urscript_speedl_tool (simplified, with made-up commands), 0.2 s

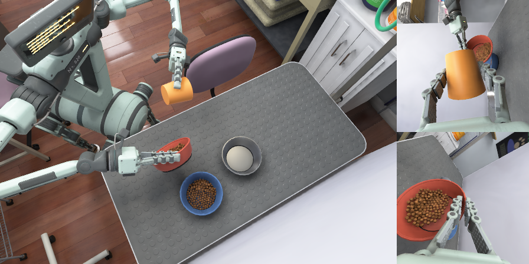R -66 736 216, 96 25 15, 29 -72 -63, 6. L -68 737 449, 0 -5 -100, -21 98 -4, 72. Camera 1779, 1 93 38, 100 -1 0

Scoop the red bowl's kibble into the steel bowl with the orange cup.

right: speedl(in_tool([-0.020, -0.001, -0.040, -0.29, 0.30, 0.12]), a=5)
right: rq_move(254)
left: speedl(in_tool([0.023, -0.003, 0.005, 0.11, -0.08, -0.44]), a=5)
left: rq_move(108)
